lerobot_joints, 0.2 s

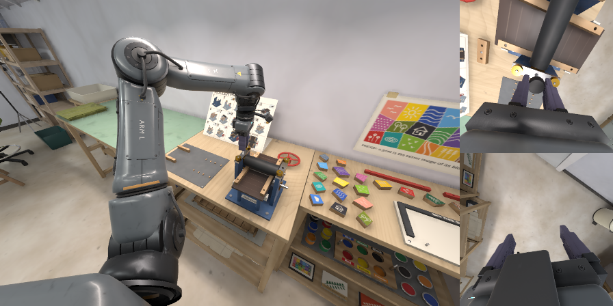R joints -18 139 35 110 -79 45 138, 421 -330 260, 0 0 -100, 0 -100 0, 94. L joints 8 139 -27 97 -68 46 -119, 296 632 232, 0 0 -100, -48 -88 0, 30. Torso joints 557. Base. Head 83 36. Camera 171 87 602, 10 80 -59, 99 -12 0
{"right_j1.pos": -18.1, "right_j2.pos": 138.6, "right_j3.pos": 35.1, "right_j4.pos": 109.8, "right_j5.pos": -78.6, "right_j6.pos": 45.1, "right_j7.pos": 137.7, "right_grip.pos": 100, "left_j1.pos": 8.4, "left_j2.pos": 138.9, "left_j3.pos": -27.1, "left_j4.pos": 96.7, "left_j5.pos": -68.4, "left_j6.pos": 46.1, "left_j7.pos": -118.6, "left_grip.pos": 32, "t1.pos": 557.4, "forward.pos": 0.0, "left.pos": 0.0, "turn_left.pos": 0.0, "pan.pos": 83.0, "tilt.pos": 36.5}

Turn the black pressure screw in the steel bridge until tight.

{"right_j1.pos": -18.1, "right_j2.pos": 138.6, "right_j3.pos": 35.1, "right_j4.pos": 109.9, "right_j5.pos": -78.6, "right_j6.pos": 45.0, "right_j7.pos": 137.8, "right_grip.pos": 100, "left_j1.pos": 8.3, "left_j2.pos": 139.2, "left_j3.pos": -27.6, "left_j4.pos": 96.9, "left_j5.pos": -67.7, "left_j6.pos": 46.4, "left_j7.pos": -145.4, "left_grip.pos": 48, "t1.pos": 557.7, "forward.pos": -0.1, "left.pos": 0.0, "turn_left.pos": 0.0, "pan.pos": 82.9, "tilt.pos": 36.5}
